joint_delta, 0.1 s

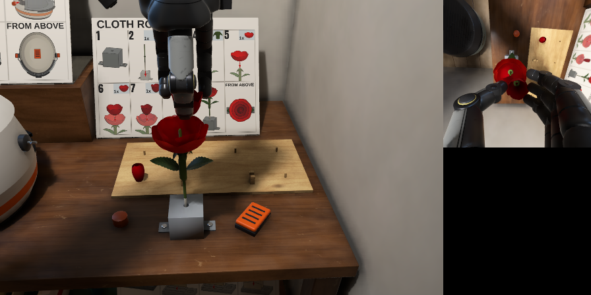R joints -40 36 -57 104 -143 -57 131, 707 -10 264, 5 2 -100, 95 29 6, 40, tips 0 -32 176, 30 26 177, 0 31 178, -30 25 178. Torso joints 514. Base. Camera 257 -170 482, 81 19 -55, 23 -97 1

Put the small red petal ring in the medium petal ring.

R484492496526501516499485t500504499i500500500m500493498r500500500 B500500500
